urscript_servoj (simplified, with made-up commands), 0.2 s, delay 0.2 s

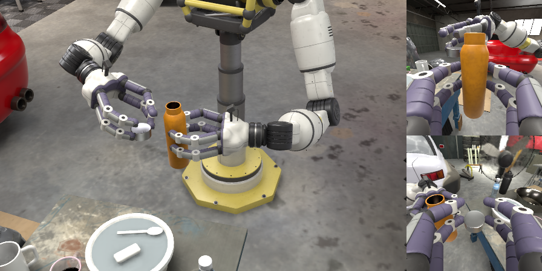R joints 59 3 -39 68 -95 61 -139, 885 205 280, 15 92 -35, 99 -14 6, 50, tips 29 -38 234, 29 38 235, -29 41 235, -29 -41 235. L joints 15 23 2 99 -80 64 -152, 774 258 191, 46 -89 0, -89 -46 0, 63, tips 29 44 234, 29 -44 234, -29 -44 234, -29 44 234. Torso joints 577. Camera 1664 1003 1010, -66 -47 -59, -56 83 -5
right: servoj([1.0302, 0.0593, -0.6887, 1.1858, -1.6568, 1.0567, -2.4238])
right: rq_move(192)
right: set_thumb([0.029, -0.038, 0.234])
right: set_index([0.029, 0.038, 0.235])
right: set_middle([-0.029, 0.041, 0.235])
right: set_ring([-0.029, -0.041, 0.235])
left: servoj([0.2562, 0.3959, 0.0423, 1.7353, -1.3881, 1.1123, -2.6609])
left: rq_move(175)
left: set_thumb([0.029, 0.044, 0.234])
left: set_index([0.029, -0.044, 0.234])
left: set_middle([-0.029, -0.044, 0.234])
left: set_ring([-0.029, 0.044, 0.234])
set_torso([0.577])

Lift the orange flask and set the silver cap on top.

right: servoj([1.1108, 0.0394, -0.6498, 1.1621, -1.4747, 1.2872, -2.5576])
right: set_index([0.029, 0.038, 0.234])
right: set_middle([-0.029, 0.020, 0.229])
right: set_ring([-0.029, -0.019, 0.228])
left: servoj([0.2936, 0.4109, -0.0075, 1.7292, -1.2929, 1.2530, -2.6768])
left: rq_move(194)
left: set_thumb([0.029, 0.018, 0.226])
left: set_index([0.029, -0.007, 0.222])
left: set_middle([-0.029, -0.007, 0.222])
left: set_ring([-0.029, 0.007, 0.222])
